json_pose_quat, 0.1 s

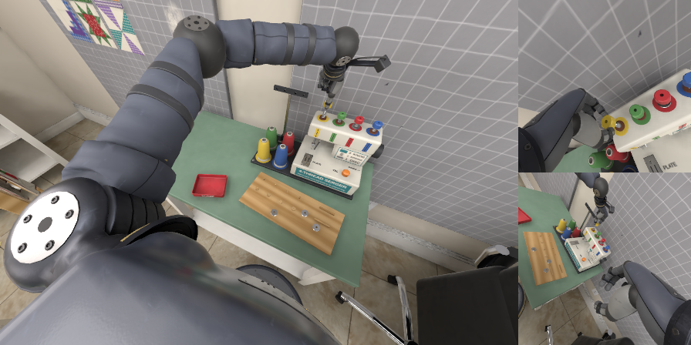R 400 -281 439, 0 0 -100, 80 60 -1, 28, tips 15 25 124, 24 69 125, 6 68 125, -10 40 66, -22 39 60. L 712 120 278, 0 0 -100, -99 -14 0, 12, tips 15 -28 124, 15 -64 125, 6 -45 63, -10 -42 56, -22 -42 51. Base. Head 32 54. Camera 113 38 627, 49 30 -81, 52 -85 0
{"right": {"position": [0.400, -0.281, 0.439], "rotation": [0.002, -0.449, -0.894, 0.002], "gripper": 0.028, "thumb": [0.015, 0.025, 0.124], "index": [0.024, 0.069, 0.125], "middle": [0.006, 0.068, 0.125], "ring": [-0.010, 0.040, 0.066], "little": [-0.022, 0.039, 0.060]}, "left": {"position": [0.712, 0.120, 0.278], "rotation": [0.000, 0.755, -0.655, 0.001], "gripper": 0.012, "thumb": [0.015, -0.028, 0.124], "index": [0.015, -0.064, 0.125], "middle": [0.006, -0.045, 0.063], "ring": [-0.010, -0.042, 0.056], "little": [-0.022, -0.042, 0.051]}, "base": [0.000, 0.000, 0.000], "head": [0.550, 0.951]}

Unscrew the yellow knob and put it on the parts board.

{"right": {"position": [0.432, -0.240, 0.442], "rotation": [0.002, -0.459, -0.889, 0.000], "thumb": [0.015, 0.026, 0.124], "index": [0.024, 0.068, 0.125], "middle": [0.006, 0.067, 0.124], "little": [-0.021, 0.039, 0.060]}, "left": {"position": [0.677, 0.117, 0.290], "rotation": [0.000, 0.754, -0.657, 0.000], "gripper": 0.000, "thumb": [0.016, -0.041, 0.120], "index": [0.017, -0.049, 0.121], "middle": [0.006, -0.044, 0.063], "ring": [-0.011, -0.042, 0.056], "little": [-0.022, -0.042, 0.050]}, "head": [0.548, 0.950]}
